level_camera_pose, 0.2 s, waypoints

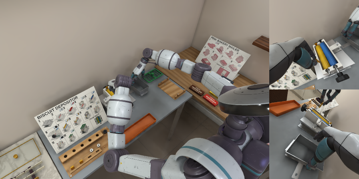R 70 1093 1146, -4 100 5, -75 1 -66, 114, tips 21 -9 153, 34 125 155, 9 125 155. L -97 983 875, 0 100 -1, 66 -1 -75, 0, tips 21 -47 152, 24 -71 155, 9 -55 79. Base. Camera 2052, 3 73 68, 100 -4 0
R517773536496600505425501434114t500500500i500500500m500500500 L476746469500600499566499425000t500500500i500500500m500500500 B500500500

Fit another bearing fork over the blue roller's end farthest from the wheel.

R517773536496600505424500435113t500501501 L469747493500600500565500424000t501493498i501509497
